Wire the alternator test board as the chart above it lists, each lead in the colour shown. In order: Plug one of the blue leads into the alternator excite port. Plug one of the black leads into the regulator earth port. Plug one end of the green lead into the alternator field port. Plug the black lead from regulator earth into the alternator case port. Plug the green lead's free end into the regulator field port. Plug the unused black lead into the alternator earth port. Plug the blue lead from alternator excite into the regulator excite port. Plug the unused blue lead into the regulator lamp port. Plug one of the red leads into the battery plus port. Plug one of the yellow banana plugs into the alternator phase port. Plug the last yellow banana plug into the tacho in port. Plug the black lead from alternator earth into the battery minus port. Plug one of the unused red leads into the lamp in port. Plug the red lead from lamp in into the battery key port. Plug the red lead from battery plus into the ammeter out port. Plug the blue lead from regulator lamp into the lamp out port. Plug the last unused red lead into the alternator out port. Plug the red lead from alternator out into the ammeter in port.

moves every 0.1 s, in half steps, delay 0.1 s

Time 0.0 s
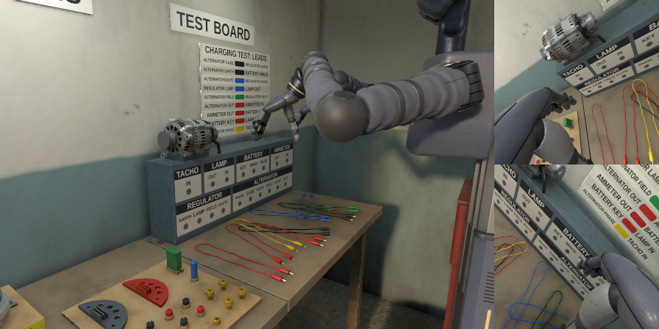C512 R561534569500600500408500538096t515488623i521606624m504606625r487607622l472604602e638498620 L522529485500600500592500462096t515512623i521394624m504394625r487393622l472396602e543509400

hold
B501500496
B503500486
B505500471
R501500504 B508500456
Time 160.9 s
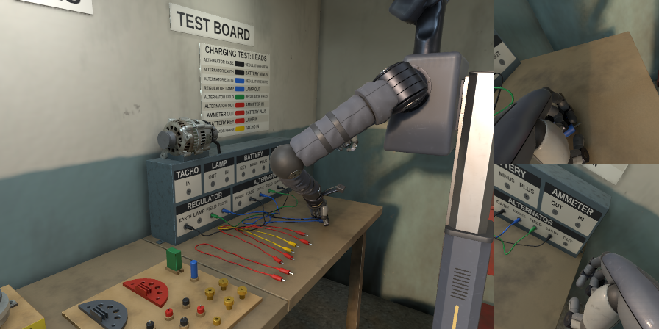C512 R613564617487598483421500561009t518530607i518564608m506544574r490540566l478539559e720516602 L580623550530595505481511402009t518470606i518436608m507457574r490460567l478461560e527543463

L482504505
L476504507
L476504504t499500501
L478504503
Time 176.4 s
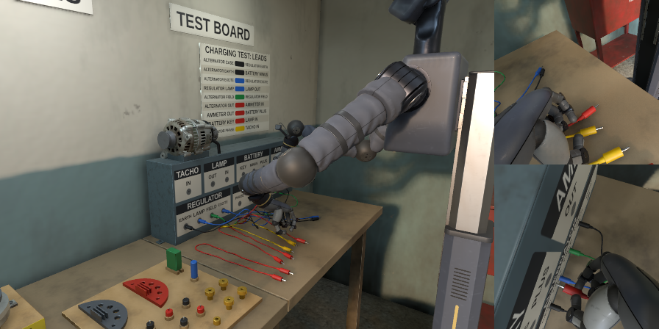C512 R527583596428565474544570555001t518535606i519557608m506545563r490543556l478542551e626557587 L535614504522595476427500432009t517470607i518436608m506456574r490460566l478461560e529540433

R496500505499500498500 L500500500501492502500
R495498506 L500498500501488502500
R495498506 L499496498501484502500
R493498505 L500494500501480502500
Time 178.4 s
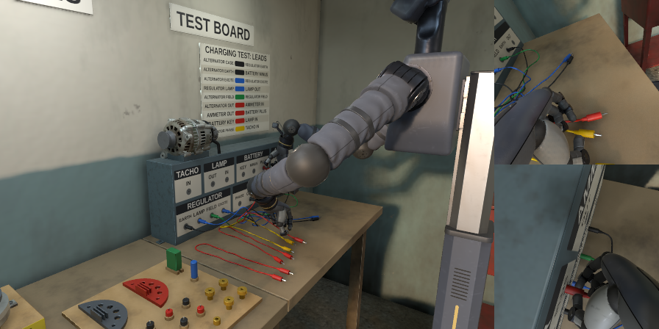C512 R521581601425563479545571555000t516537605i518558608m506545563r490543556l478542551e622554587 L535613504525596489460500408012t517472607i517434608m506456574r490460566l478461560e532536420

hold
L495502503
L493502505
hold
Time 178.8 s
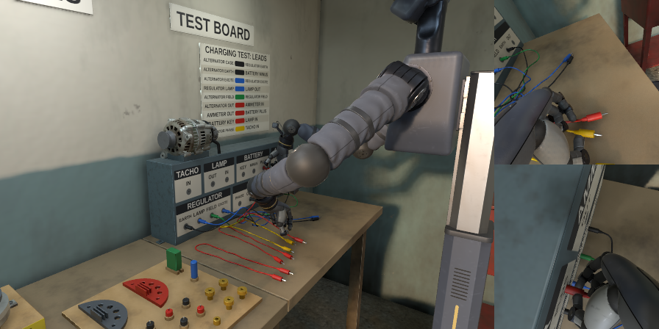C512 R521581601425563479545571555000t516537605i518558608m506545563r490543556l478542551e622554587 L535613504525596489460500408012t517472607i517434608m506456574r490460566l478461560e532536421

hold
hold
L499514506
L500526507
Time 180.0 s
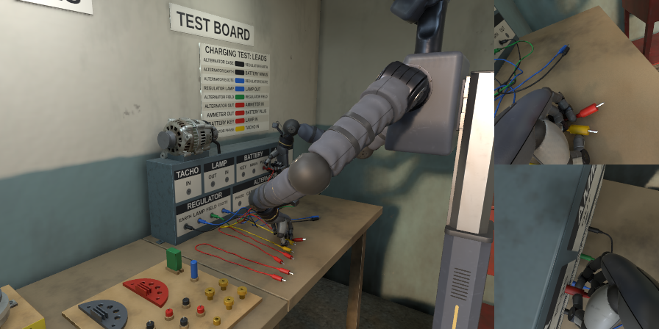C512 R521581601425563479545571555000t516537605i518558608m506545563r490543556l478542551e622554587 L536624506525596490460501408012t517472607i517434607m506456574r490460566l478461560e534542424

Li500499501
Lt500496500i500503501
Lt500495500i500504501
hold
Li500499501
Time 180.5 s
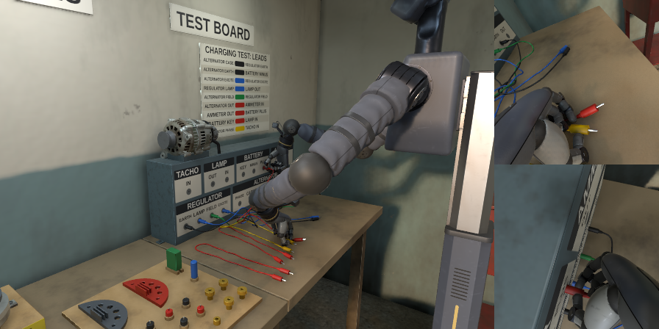C512 R521581601425563479545571555000t516537605i518558608m506545563r490543556l478542551e622554587 L536623506526596490460501408007t517468607i518436607m506456574r490460566l478461560e534542424

hold
Lt501499500
Lt501498500
Lt500498500
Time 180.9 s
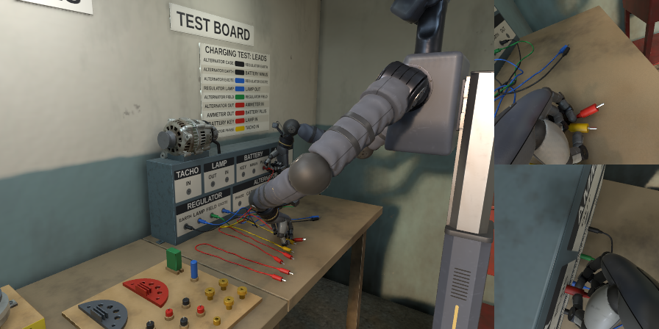C512 R521581601425563479545571555000t516537605i518558608m506545563r490543556l478542551e622554587 L536624506525596490460501408006t518466607i518435607m506456574r490460566l478461560e534542424

Lt500498500
hold
hold
hold
Lt501496496i501507498m500500499r500500499l501499499
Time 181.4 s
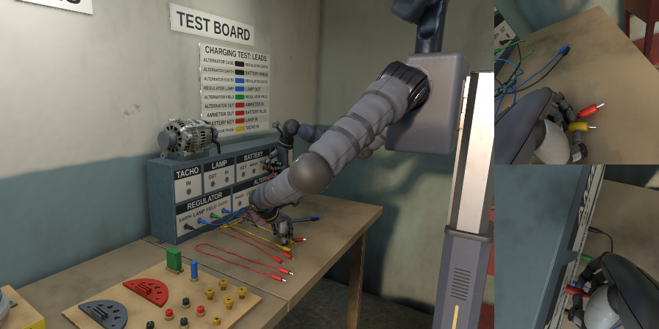C512 R521581601425563479545571555000t516537605i518558608m506545563r490543556l478542551e622554587 L536624506525596490460501408004t518464607i518435607m506456574r490460566l478461560e534542424

Lt500501500i500502501m500500501r500499500l501500500
Lt500499501i500499501
Lt500496498i501506498m500500499r500500499l500500499
Lt502484490i503516492m500500497r500500497l500500498
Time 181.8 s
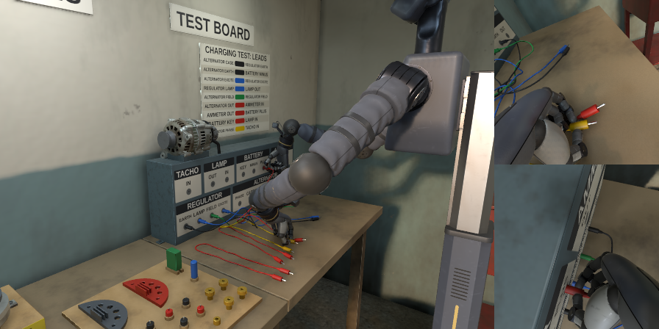C512 R521581601425563479545571555000t516537605i518558608m506545563r490543556l478542551e622554587 L536624506525596490460501408001t518462606i518437606m506456574r490459566l479461559e534542424

Lt504477482i505524485l501500497
Lm500500497r500500497
Lt503478484m500500497r500500497l501500497
Li505522486m500500497r500500497
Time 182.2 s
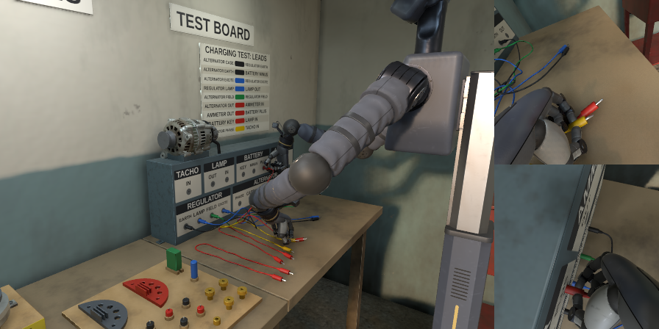C512 R521581601425563479545571555000t516537605i518558608m506545563r490543556l478542551e622554587 L537624506526596489460500408000t519460604i518439606m506456570r490460562l480461556e534542424

Li505523486m500500497r500500497l500500498
Lt502478484m500500497r500500497l500500498
hold
Li506524485m500500497r500499498l500499498
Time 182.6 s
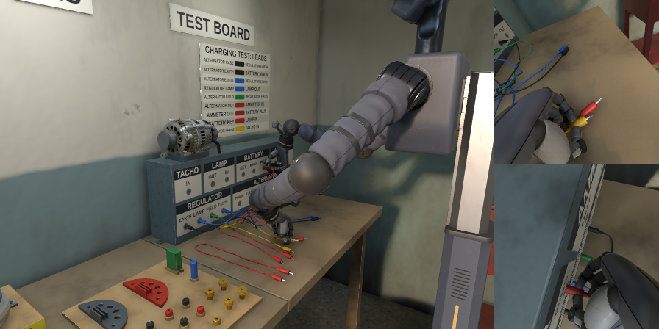C512 R521581601425563479545571555000t516537605i518558608m506545563r490543556l478542551e622554587 L537624506526596489460500408000t519460605i518439606m506456566r491460559l479461553e534542424

L494500499
L494492499t503477483i506524484m500499497r499499498l500499499
L496484501
L497478502t503476482i506525483r499499499l500499499
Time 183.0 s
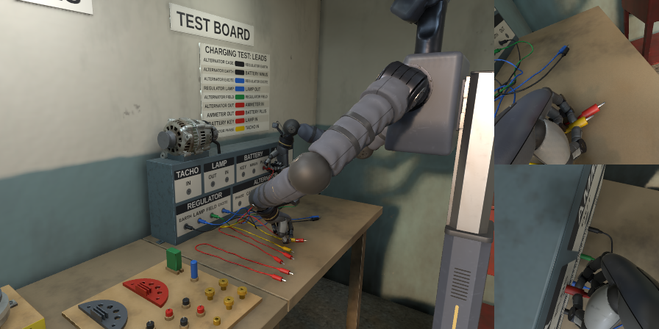C512 R521581601425563479545571555000t516537605i518558608m506545563r490543556l478542551e622554587 L536622505525596489460500408000t519460605i518439607m506456563r490459557l479460552e534541424

L498474501
L498474501
hold
L497496502
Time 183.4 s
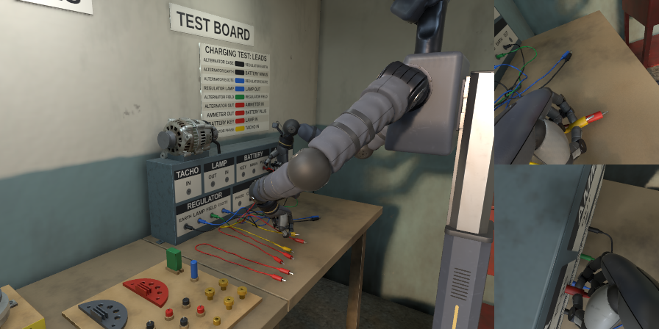C512 R521581601425563479545571555000t516537605i518558608m506545563r490543556l478542551e622554587 L536617505525596489460500408000t519460605i518439607m506455563r490458556l478459551e533539422

hold
hold
R495494506t504519488i505480486 L498498504499494498500
R501494502t501507496i501492496 L496492505499488498500
R503494500t500499500i500501500 L495484506497480500500
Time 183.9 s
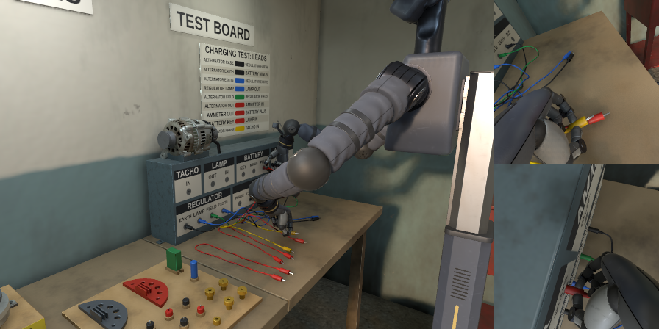C512 R522581601425563480545571555000t516537605i518558608m506545563r490543556l478542551e623555587 L536616506527596490464500407000t519460605i518439607m506455563r490458556l478459551e533538421

R503494498t500498500i500502500 L494476509497468500500e495476479
R503492498t500497500i500502500 L492466513497456500500
R506488498t500495500i500502499 L488456518494446499500
R510478500t501496500i500503498m500499505r500498504l501498503 L486448525493440497500
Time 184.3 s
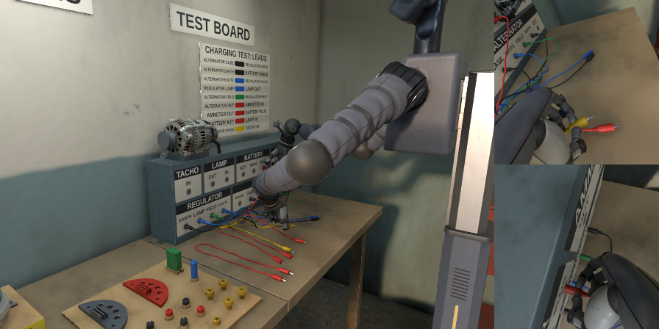C512 R522579601425563480544571555006t516533605i518563609m506545563r490543556l478542551e623555587 L534609509529596495494496400000t519460605i518439607m506455563r490458556l478459551e532533416

R516468501500496497500t501497501m500500506l500499503e504492517 L485442530495438496500
R521456502502490496500m500500506r500498507l500499504e507486524 L482440534497436495500
R529448504505482494500t501499501m500500505r500499504l500499502e509484530 L479440539497436495500
R539442507509474491500i500499500m500499505r500500504l500500502e512480535 L478442545497436495500
